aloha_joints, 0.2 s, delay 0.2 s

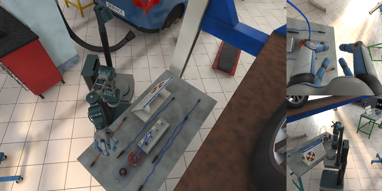R joints 106 -6 -8 105 -29 38 96, 80 -612 352, 28 -66 -70, -95 -27 -13, 50, tips 0 -34 157, 34 0 157, 0 34 158, -33 0 157. Torso joints 585. Base. Camera 264 -809 1363, 1 52 -86, 100 6 4
[1.845, -0.112, -0.140, 1.838, -0.512, 0.661, 1.668, 0.31, 0.000, -0.034, 0.157, 0.034, 0.000, 0.157, 0.000, 0.034, 0.158, -0.033, 0.000, 0.157, 0.585, 0.000, 0.000, 0.000]

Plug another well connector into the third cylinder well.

[1.651, -0.105, 0.031, 1.548, -0.302, 0.734, 1.422, 0.31, 0.000, -0.035, 0.157, 0.034, 0.000, 0.157, 0.000, 0.035, 0.157, -0.033, 0.000, 0.157, 0.585, 0.000, 0.000, 0.000]
